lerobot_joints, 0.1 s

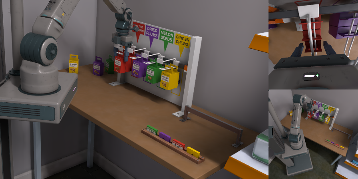R joints -66 39 -10 91 8 51 7, 343 484 192, 0 0 -100, 72 -69 0, 72. Torso joints 565. Base. Camera 458 -1290 707, -2 93 -36, 100 5 8
{"j1.pos": -66.5, "j2.pos": 38.8, "j3.pos": -9.8, "j4.pos": 91.1, "j5.pos": 7.8, "j6.pos": 50.5, "j7.pos": 7.5, "grip.pos": 65, "t1.pos": 564.7, "forward.pos": 0.0, "left.pos": 0.0, "turn_left.pos": 0.0}

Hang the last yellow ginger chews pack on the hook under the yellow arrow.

{"j1.pos": -66.6, "j2.pos": 37.8, "j3.pos": -9.8, "j4.pos": 91.7, "j5.pos": 7.7, "j6.pos": 51.0, "j7.pos": 7.6, "grip.pos": 65, "t1.pos": 564.8, "forward.pos": 0.0, "left.pos": 0.0, "turn_left.pos": 0.0}
